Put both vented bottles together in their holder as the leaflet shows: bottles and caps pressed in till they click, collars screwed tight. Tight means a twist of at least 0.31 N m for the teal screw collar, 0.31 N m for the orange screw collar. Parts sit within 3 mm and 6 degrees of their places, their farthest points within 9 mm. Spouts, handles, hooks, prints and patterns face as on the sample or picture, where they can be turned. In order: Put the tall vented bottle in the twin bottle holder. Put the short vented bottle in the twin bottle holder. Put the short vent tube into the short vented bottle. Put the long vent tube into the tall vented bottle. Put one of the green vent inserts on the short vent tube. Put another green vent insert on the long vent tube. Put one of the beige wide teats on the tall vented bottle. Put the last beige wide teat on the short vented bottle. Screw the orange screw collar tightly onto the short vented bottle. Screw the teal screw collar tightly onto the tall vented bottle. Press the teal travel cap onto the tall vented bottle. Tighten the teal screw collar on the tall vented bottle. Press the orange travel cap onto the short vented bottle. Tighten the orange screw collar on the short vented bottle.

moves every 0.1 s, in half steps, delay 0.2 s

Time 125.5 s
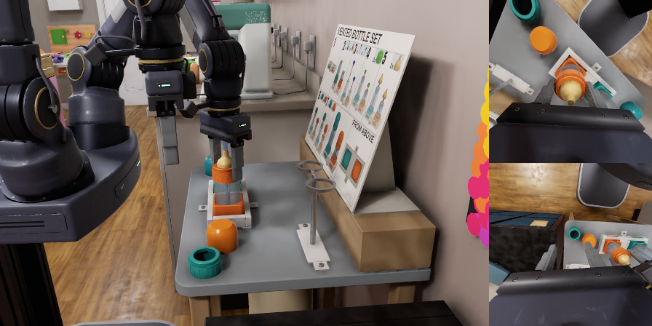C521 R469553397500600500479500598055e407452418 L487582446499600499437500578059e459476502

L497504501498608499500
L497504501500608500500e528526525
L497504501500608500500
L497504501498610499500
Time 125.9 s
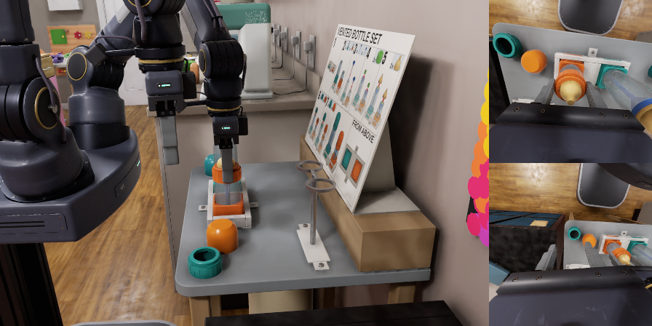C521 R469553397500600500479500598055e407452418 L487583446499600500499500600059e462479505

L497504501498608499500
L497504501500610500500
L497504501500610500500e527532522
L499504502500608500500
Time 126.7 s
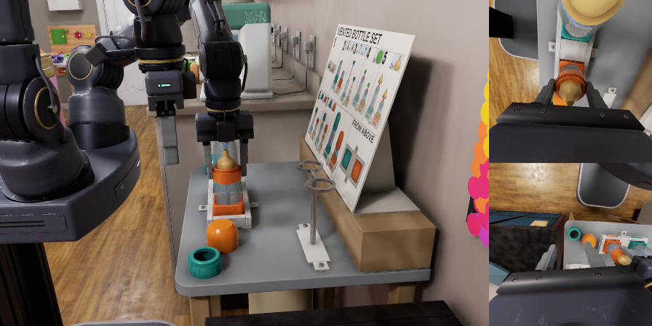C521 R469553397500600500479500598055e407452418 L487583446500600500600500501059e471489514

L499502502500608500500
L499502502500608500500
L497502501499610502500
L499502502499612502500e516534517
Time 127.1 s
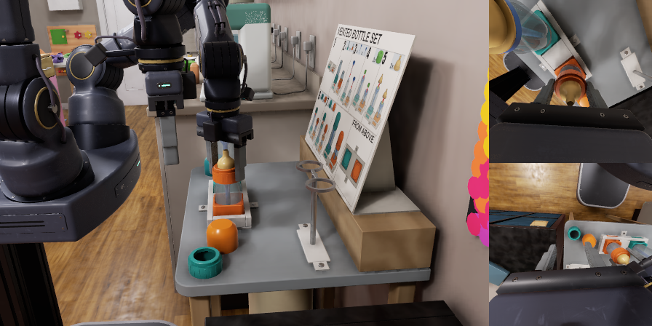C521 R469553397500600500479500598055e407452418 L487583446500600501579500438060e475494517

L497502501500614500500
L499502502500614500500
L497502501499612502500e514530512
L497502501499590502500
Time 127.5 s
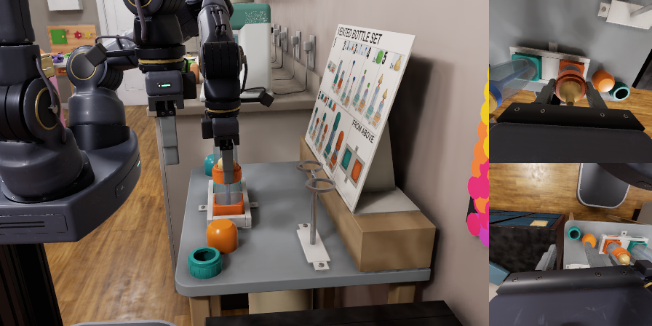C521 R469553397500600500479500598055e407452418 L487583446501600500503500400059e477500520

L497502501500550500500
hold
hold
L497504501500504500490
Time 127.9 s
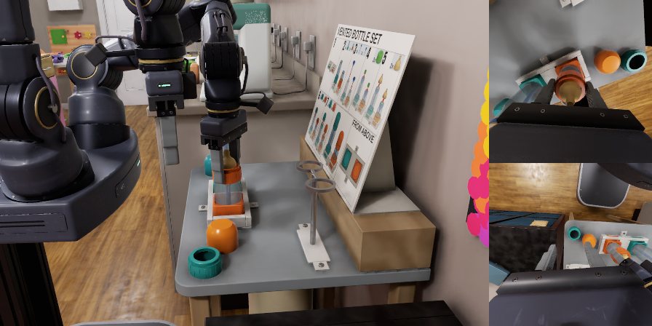C521 R469553397500600500479500598055e407452418 L487583446500600500456500410059e479504521

L497504501500506500490
L497504501500508500490
L497504501500508500500
hold
L497504501500510500500
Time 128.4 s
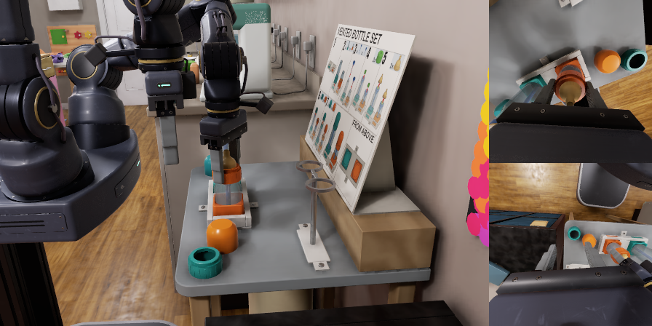C521 R469553397500600500479500598055e407452418 L487583446500600500455500411058e479504521

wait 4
L497506501500504500500
L497506501500498500500
L497506501500496500500
L497504501500494500500
hold
hold
hold
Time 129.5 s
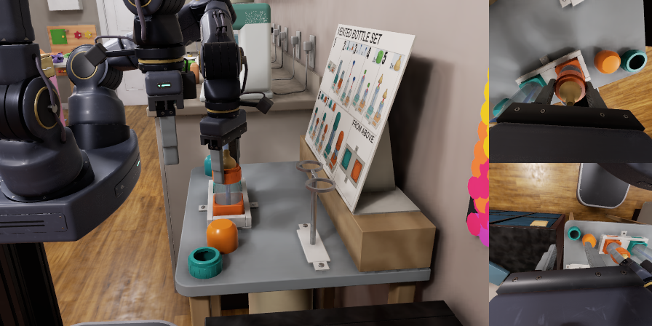C521 R469553397500600500479500598055e407452418 L487583446500600500457500410058e479503521

L497506501500494500500
L497506501500488500500
L497506501500486500500
L499506502500486500500
L497506501500490500500
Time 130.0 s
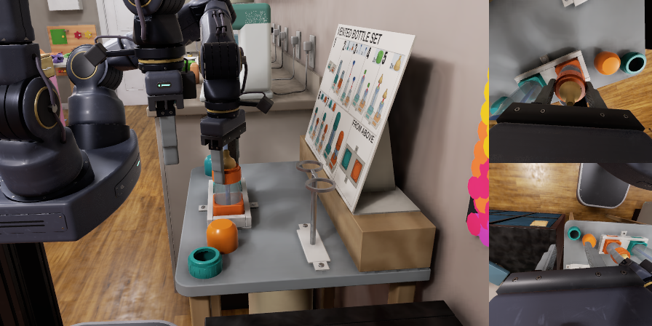C521 R469553397500600500479500598055e407452418 L487583446501600500461500408058e479503521

L497506501500492500500
hold
hold
L497506501500474500504e501504498
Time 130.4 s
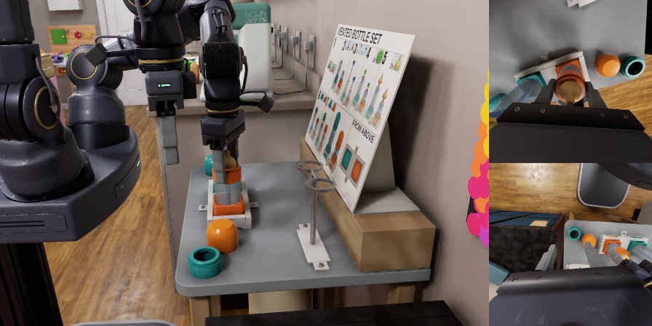C521 R469553397500600500479500598055e407452418 L487583446500600500466500406058e479503521

L497504501500450500500
L497504501500438500500
L497506501500442500500
L497506501500460500500
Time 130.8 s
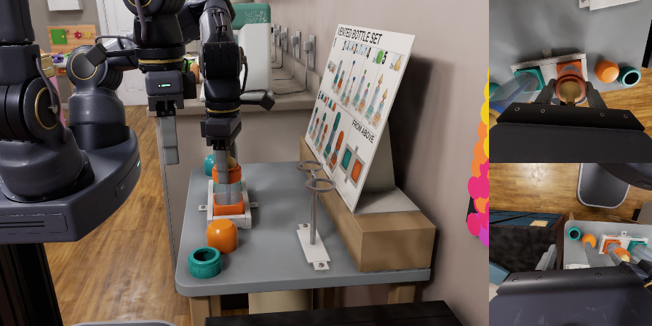C521 R469553397500600500479500598055e407452418 L487583446501600500487500401058e479502520

hold
hold
hold
L497504501500498500510
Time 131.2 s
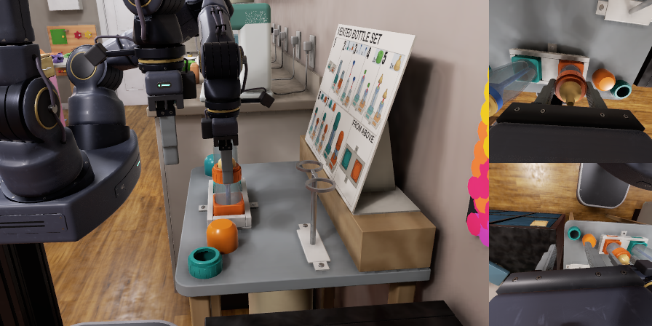C521 R469553397500600500479500598055e407452418 L487583446500600500509500400058e478500520

L497502501500492500509
L497500501500460500500
L497498501500426500500e494488495
L497496501500410500500
L499496502500408500500
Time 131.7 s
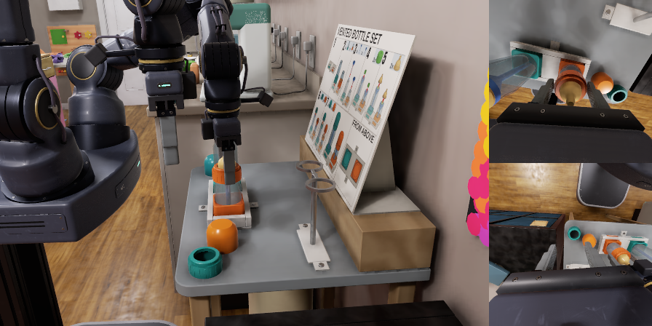C521 R469553397500600500479500598055e407452418 L487583446500600500527500404068e477499519

L499498502500408500500
L498500499500406500500e490480488
L497500501500406500500
L497498501500414500500
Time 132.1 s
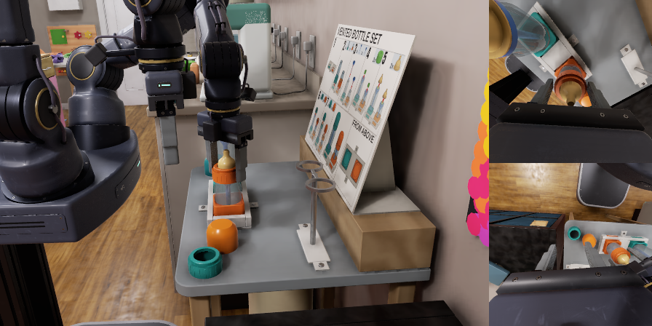C521 R469553397500600500479500598055e407452418 L487583446500600500581500441067e475495517

L497498501500446500500
L498498499500480500500
L499500502
hold
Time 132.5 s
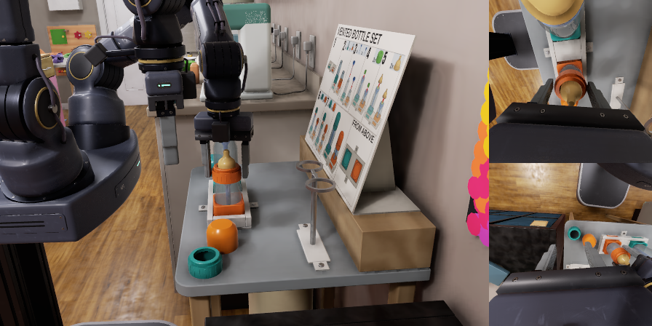C521 R469553397500600500479500598055e407452418 L487583446500600500599500487067e472491515

hold
hold
L497498501500500500497
L497498501500500500496
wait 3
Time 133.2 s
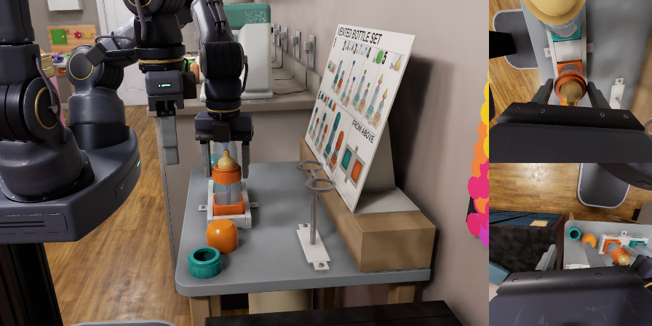C521 R469553397500600500479500598055e407452418 L487583446499600501599501487067e472491515

L499500502500500500497
hold
L497498501500500500497
hold
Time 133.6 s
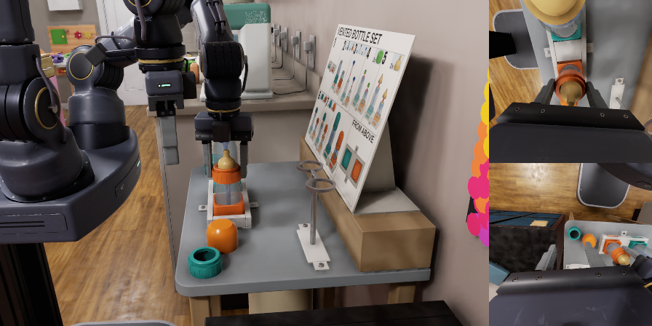C521 R469553397500600500479500598055e407452418 L487583446499600501599501487060e472491515

hold
L497500501498522499500
L497502501498564499500e513520511
L497502501500594500500
L497502501501606498500
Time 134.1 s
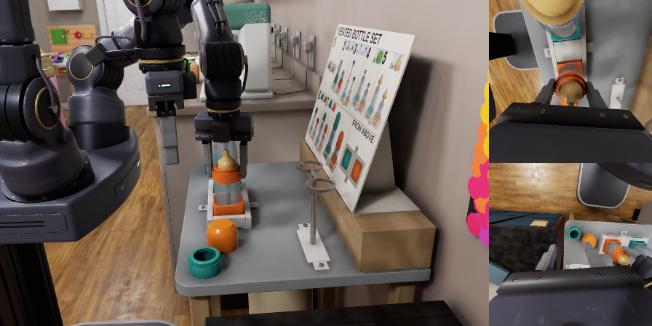C521 R469553397500600500479500598055e407452418 L487583446499600500598501482059e473491515

L497502501499608497500e515530514
L497502501498606499500
L497502501500606500500
L497502501500608500500
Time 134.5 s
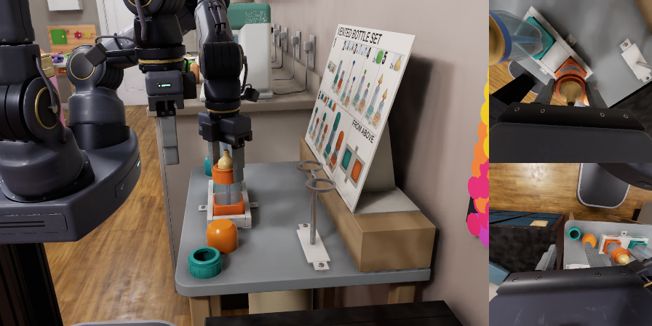C521 R469553397500600500479500598055e407452418 L487583446500600501562500422059e476496518

L497502501500610500500e514530512
L499502502500612500500
L499502502500590500500
L497502501500546500500
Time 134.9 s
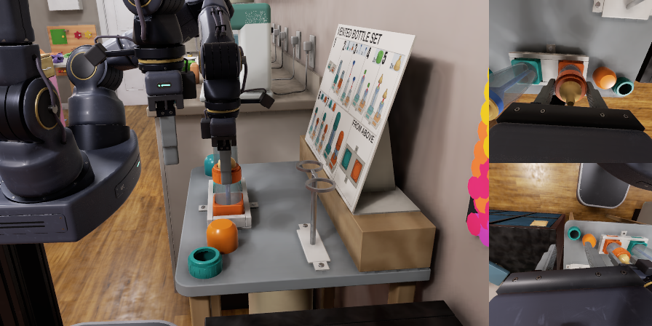C521 R469553397500600500479500598055e407452418 L487583446500600500493500400058e478501520

hold
hold
L497504501500506500490
L497504501500506500490
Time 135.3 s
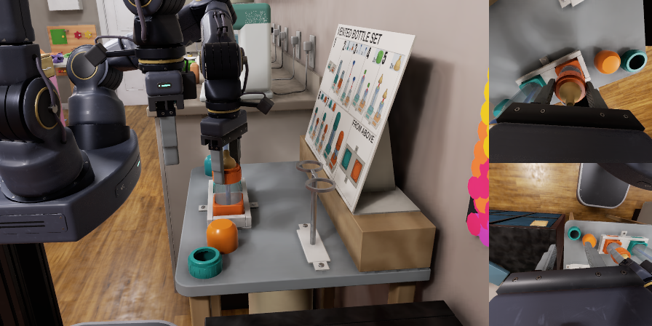C521 R469553397500600500479500598055e407452418 L487583446500600500456500410059e479504521

L497506501500508500490
L497506501500508500500
L497506501500508500500
hold
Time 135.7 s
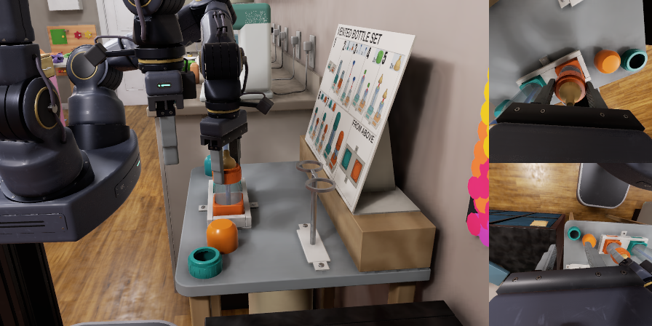C521 R469553397500600500479500598055e407452418 L487583446500600500455500411059e479504521

hold
hold
hold
L497506501500502500500
L497506501500498500500
L497506501500496500500
L497506501500494500500
hold
hold
hold
L497506501500494500509
L497506501500494500519
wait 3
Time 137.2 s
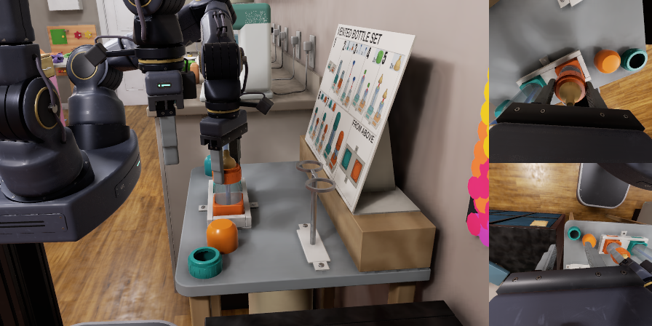C521 R469553397500600500479500598055e407452418 L487583446501600500455500411058e479504521

hold
hold
hold
hold
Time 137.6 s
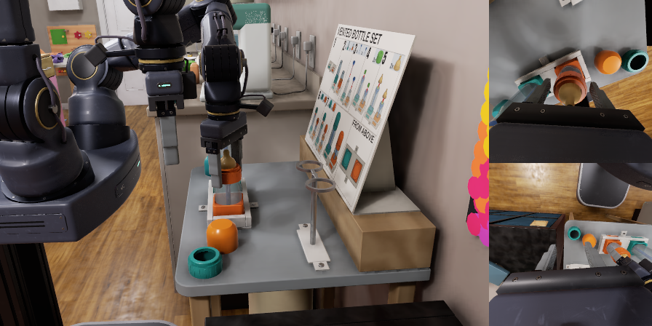C521 R469553397500600500479500598055e407452418 L487584446500600500456500410077e479504521

R501516503501488498517 L499480502
R506536505501472498500 L499458502e494486508
R510556507500450500500 L499430502500498500500e487474512
R512568508500430500500 L496410507500496500500e479460514
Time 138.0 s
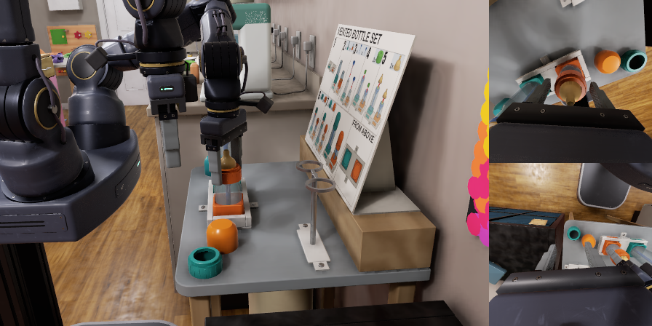C521 R469556397500600500473500596055e407452417 L487582446500600500457500410077e479503521

R511570510500418500500 L494396517500488500500e470448523
R509564509500416500500 L488400532500476500500e466448532
R511558510501416498500 L485414553500456500500
R512558508501416498500 L481432569500438500500
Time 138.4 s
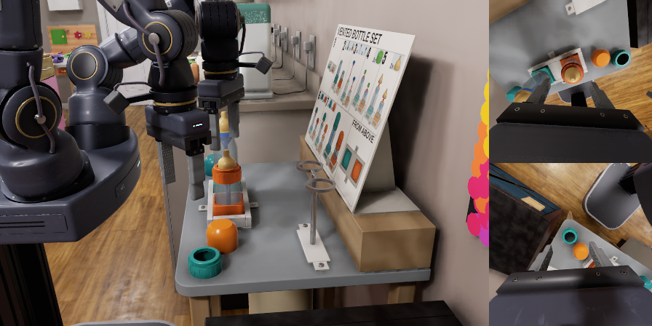C521 R472570399499600500429499571072e419453411 L487563448501600500463500407077e475495524

R510560507499414497500 L479454572500426500500
R509562509498414499500 L478476570501420503500
R512566508500416500500 L480492566501416503500e449464548
R513570509500422500500 L481498564500416500500e447466543
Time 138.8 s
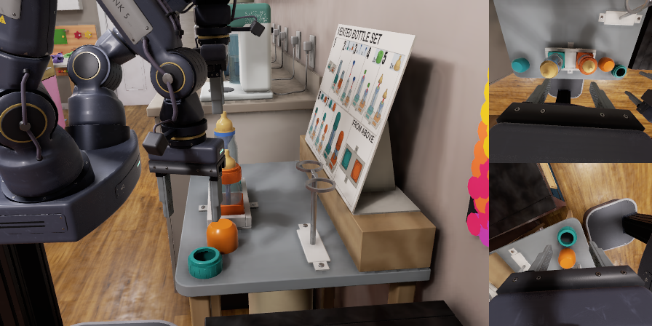C521 R475583400500600500401500516072e432458409 L483550462501600500509499400077e464483536

R512562508501442498500 L481502560500416500500
R506548505501464498500 L482504558499416502500
R501524503501484498500 L483504556501418503500
L483504556502416501500
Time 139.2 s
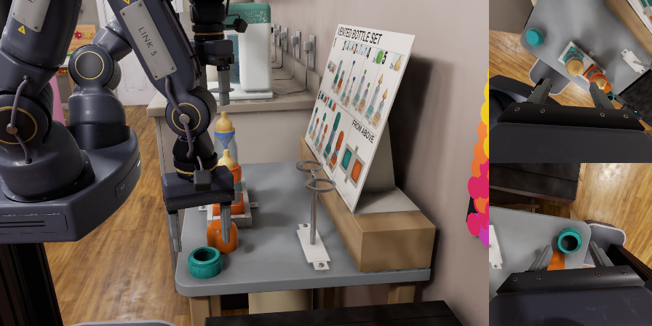C521 R478597402500600500406500467072e447465406 L480550475501600500565499424077e452475546

L481504555500414500500
L483506556500414500500
R500498500 L483504556500416500500
L483504556502416501500
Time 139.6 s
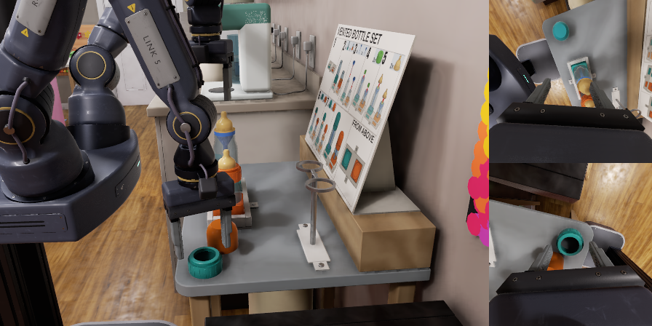C521 R478599402500600500407500463072e450467405 L476551487500600500597500476077e439468550

L482504558500416500500
L484504559500418500500
L481502564500416500500
L480502566500416500500
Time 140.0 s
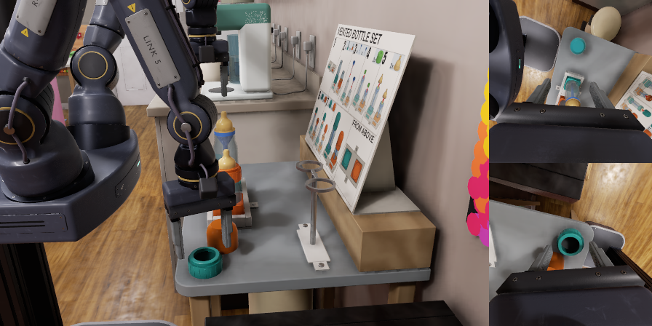C521 R478599402500600500407500463072e450467405 L473552499500600500593500537077e425462551

L478502572500418500500
L478502574500424500500
L480502566502440501500
L485502548502460501500
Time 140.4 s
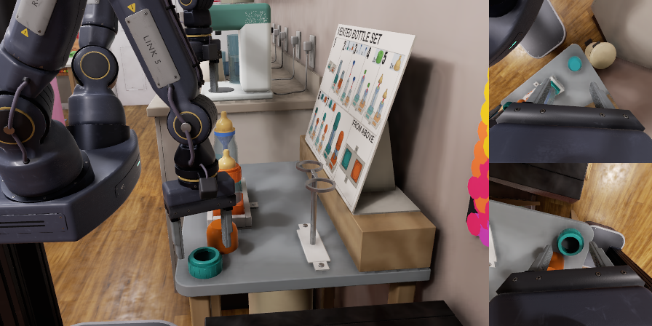C521 R478599402500600500407500463072e450467405 L470553514500600499556500583077e411459549

L491500527500482500500
L496500509500494500500
hold
hold
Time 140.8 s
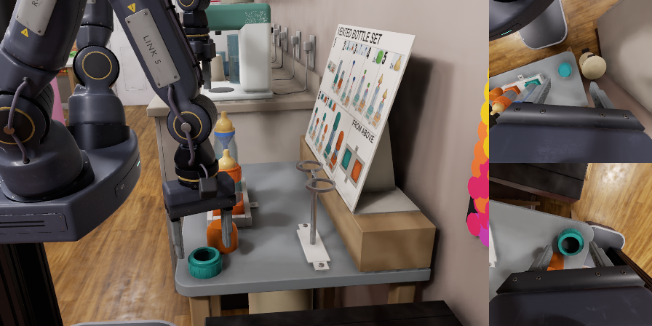C521 R478599402500600500407500463072e450467405 L468553523500600499533500594077e403457547

R498510499
R497520501 L497498501
R498528499
R498532499500500500476
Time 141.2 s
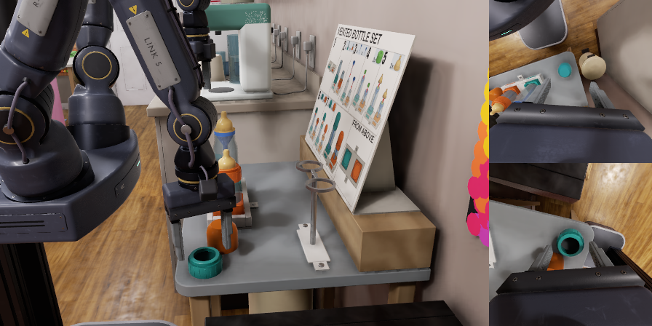C521 R478601402500600500407500463072e451468405 L468554522500600500533500594077e403457547

R498528499
R497518501
R499508502
hold
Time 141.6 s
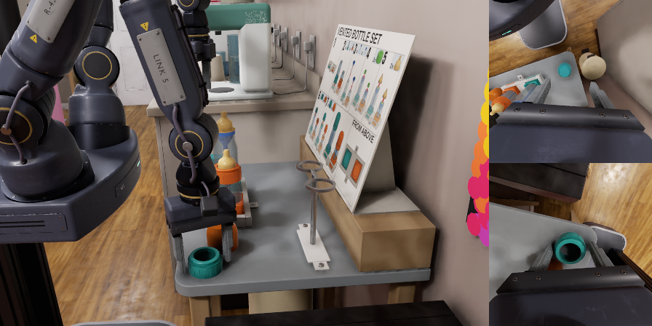C521 R478607402500600500407500463068e456472404 L468553523500600500533500594077e403457547

R498500499500500500490
R498500499500500500490
R498500499500500500490
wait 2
R499482502
R498458504e465470512
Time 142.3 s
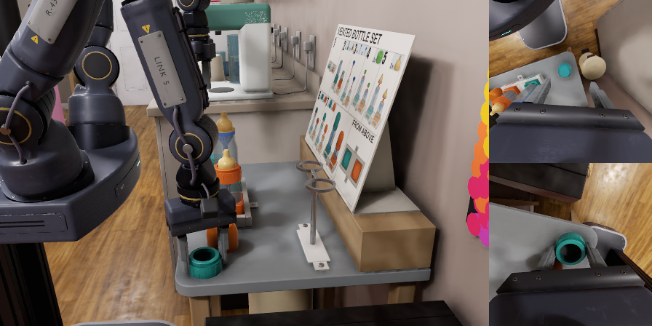C521 R478607402500600500407500463057e457473404 L468553523500600500533500594077e403457547

R499426511500496500500
R500404522500492500500
R502396537500484500500
R502398550500478500500
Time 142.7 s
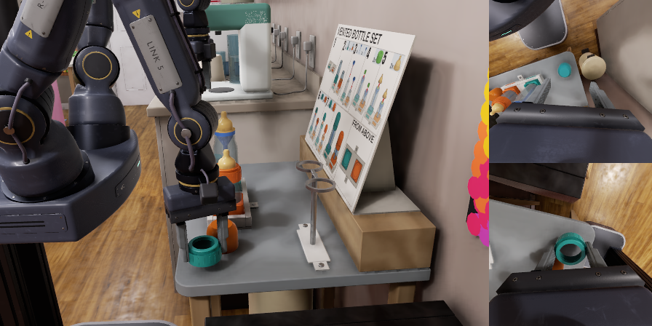C521 R478599403500600500408500462057e450467406 L468553522500600500533500594077e403457547

R503408564499468502500
R505416574499458502500
R505424583500448500500e462486505
R506430590502440501500e473490509
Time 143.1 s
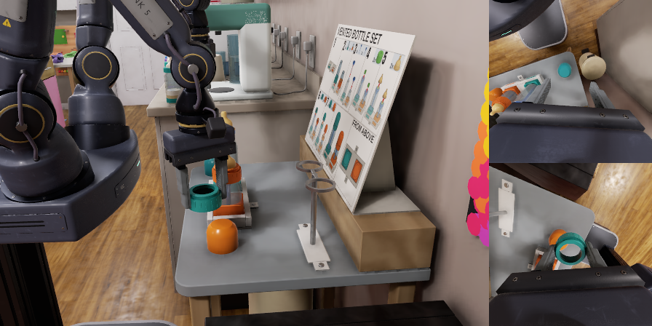C521 R479578413500600500415500448057e431457406 L467553523500600500533500594077e403457547

R505440597502432501500
R506446599500428500500
R507450602500426500500
R508454605500424500500
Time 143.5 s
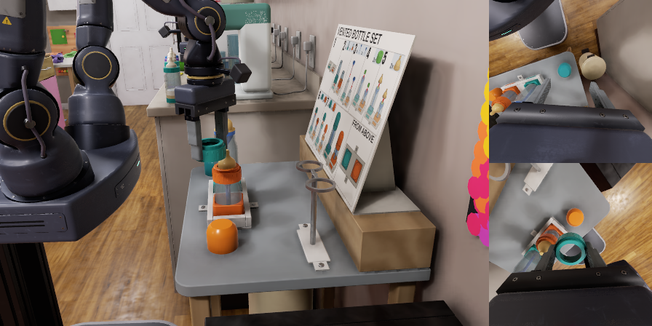C521 R481563432500600500445500417057e425455408 L468554523500600500533500594077e403457547

R506458604502428501500
R505462606502432501500
R505474601500442500500e526510551
R507488593500452500500e529512555
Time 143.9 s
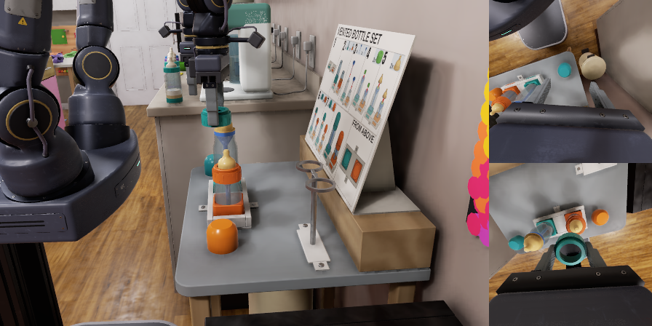C521 R483554451500600499489499401057e428456414 L468553523500600500533500594077e403457547

R503506564502470501500e524512541
R501520534503486499500
R501518512
hold
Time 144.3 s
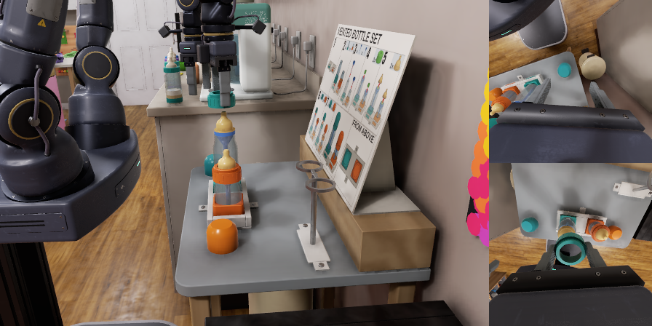C521 R485551473499600499530499405057e434458424 L468553523500600500533500594077e403457547

hold
R497498496500500500500
hold
hold
R498522499
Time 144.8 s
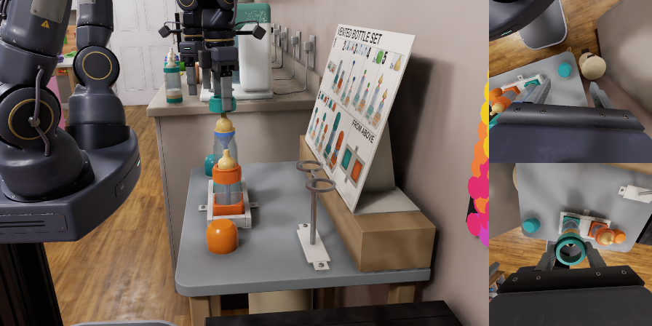C521 R485553474500600500532500405057e435459425 L467553523500600500533500594077e403457547

R500542500
R500546500499500497500
R498538499
R496526498
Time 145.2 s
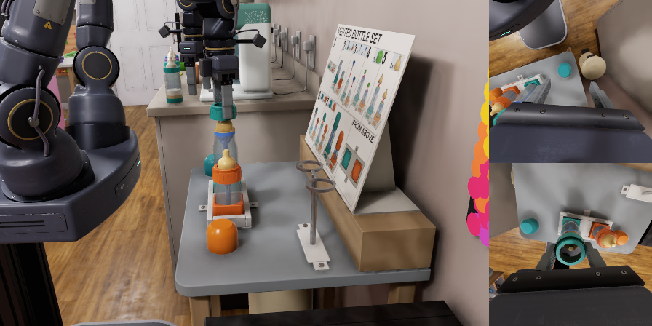C521 R485559474500600499532500405057e437460426 L468553523500600500533500594077e403457547

R499516497
R499510497
R498508499
R498508499
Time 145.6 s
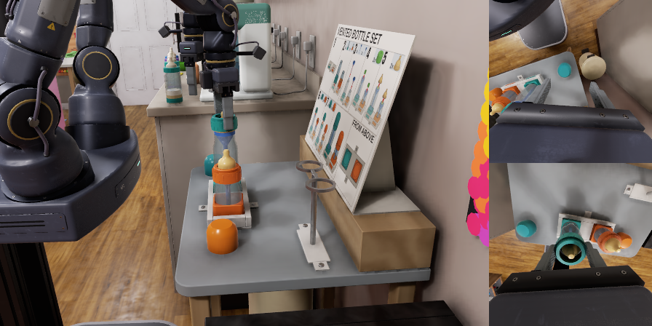C521 R485564474501600499532499405057e439461428 L468553523500600500533500594077e403457547

R498508499
hold
hold
hold
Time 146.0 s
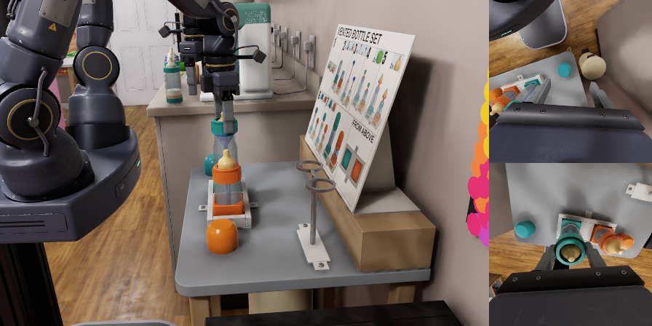C521 R485566474501600499532499405057e440462429 L468553523500600500533500594077e403457547

R496500498500470500500
R496504498500440500500
R496504498502434501500e529510470
R498502499502444501500e535514462
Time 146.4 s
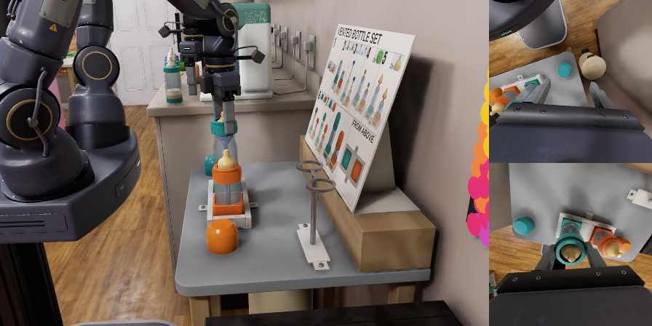C521 R485566474501600499545499411057e441462429 L467553523500600500533500594077e403457547

R496502498499448502500e553528444
R496504498500454500500e564540434
R499504497500466500500e558540442
R498502499502480501500e539532462
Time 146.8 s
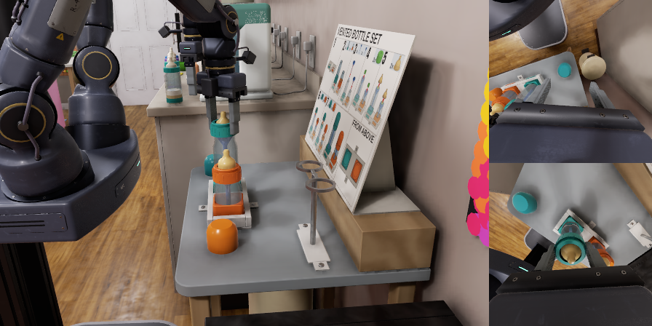C521 R485567474500600499578499437057e448465420 L467554523500600500533500594077e403457547

R497504501502490501500e522520482
R497504501
R498504499
Re505504498
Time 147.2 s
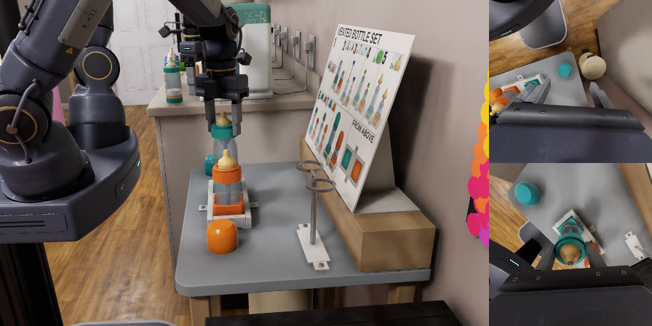C521 R485568474500600500586500448057e457472411 L468553523500600500533500594077e403457547

hold
hold
R498502499500546500508
R498504499498592499500
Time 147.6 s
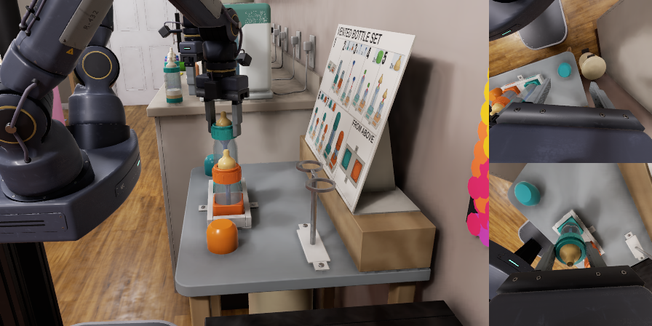C521 R485569474500600500586500448057e458472411 L468553523500600500533500594077e403457547

R498504499498612499500
R498504499500614500500
R498504499500612500500
R498504499498614499500
